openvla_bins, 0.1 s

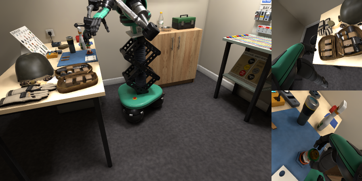R -444 -438 1455, 5 86 50, -53 -40 75, 43, tips 15 18 124, 24 75 125, 6 76 125, -10 41 64, -22 39 57. L -220 -367 989, 5 86 50, 69 -39 61, 96, tips 15 12 123, 21 -106 124, 4 -106 125, -12 -107 122, -28 -104 102. Base. Camera 1207, -5 -86 -51

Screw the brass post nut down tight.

129 127 128 125 92 108 113 128 128 128 128 128 128 128 128 128 128 128 128 128 128 128 128 128 128 128 128 128 255 128 128 128 128 128 128 128 128 128 128 128 128 128 128 128 128 128 128
